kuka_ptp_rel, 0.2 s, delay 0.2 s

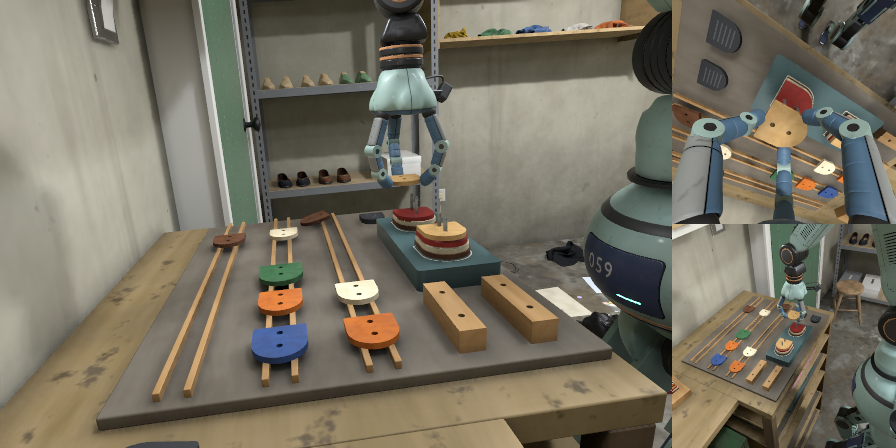R joints 12 8 125 2 39 -104, 355 -79 114, 1 0 -100, 0 100 0, 48, tips 0 -32 146, 27 16 146, -28 16 146. Torso joints 274. Base. Camera 525 537 229, -10 -96 -28, -99 12 -7

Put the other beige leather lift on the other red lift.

PTP_REL {A1 0.08, A2 -0.18, A3 0.25, A4 0.11, A5 -0.10, A6 0.30}
GRIP(33.3)
